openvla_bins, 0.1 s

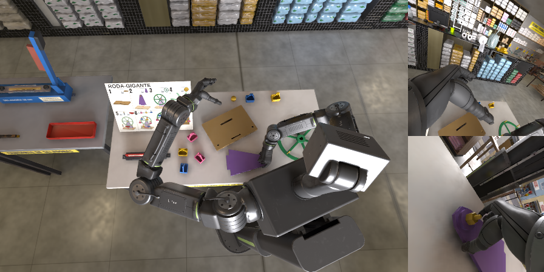R 321 137 1246, -26 36 90, 7 93 -35, 42, tips 12 2 105, 12 76 105, 5 37 55, -9 34 49, -18 33 44. L 46 -167 839, 86 1 50, 19 92 -35, 81, tips 13 10 103, 18 -89 104, 3 -89 105, -11 -90 102, -24 -88 86. Base. Camera 1228, 1 -36 -93

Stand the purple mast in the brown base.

125 124 117 128 129 128 87 128 128 128 128 128 128 128 128 128 128 128 128 128 128 128 128 128 128 128 128 128 255 128 128 128 128 128 128 128 128 128 128 128 128 128 128 128 128 128 128
